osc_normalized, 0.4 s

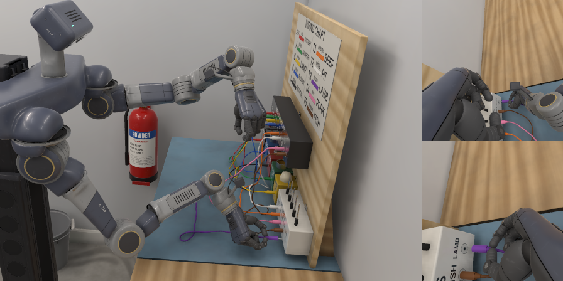R 663 -73 46, 88 15 -46, -8 -89 -45, 0, tips 17 36 106, 19 53 109, 7 45 63, -10 43 56, -22 42 51. L 563 14 329, -1 3 -100, -39 92 3, 10, tips 17 -29 107, 18 -65 108, 6 -43 74, -10 -40 66, -21 -39 59. Base. Camera 489 -1023 786, -1 91 -41, 100 5 7

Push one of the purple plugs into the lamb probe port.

[0.044, -0.002, -0.007, 0.000, 0.000, 0.000, 1.00, 0.000, 0.000, 0.000, 0.000, 0.000, 0.000, 0.000, 0.000, 0.000, 0.000, 0.000, 0.000, 0.000, 0.000, 0.000, 0.000, 0.000, 0.000, 0.000, 0.000, 0.000, 0.80, 0.000, 0.000, 0.000, 0.000, 0.000, 0.000, 0.000, 0.000, 0.000, 0.000, 0.000, 0.000, 0.000, 0.000, 0.000, 0.000, 0.000, 0.000]
